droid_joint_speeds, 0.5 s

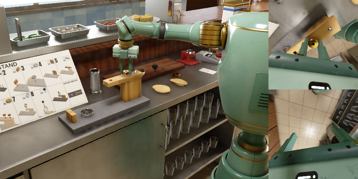R joints 3 137 5 126 154 -78 63, 335 -340 1183, 0 0 -100, 22 98 0, 110. L joints 82 41 87 116 45 132 154, 20 608 1077, 0 0 -100, -2 -100 0, 29. Torso joints 381. Base. Camera -1147 356 1557, 89 16 -43, 18 -98 1

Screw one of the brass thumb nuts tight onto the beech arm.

[0.00, 0.00, 0.00, 0.00, 0.00, 0.00, 0.00, 0.00, 0.07, -0.01, 0.01, 0.00, 0.06, -0.13, -0.33, 0.86, 0.000, 0.000, 0.000, 0.000]
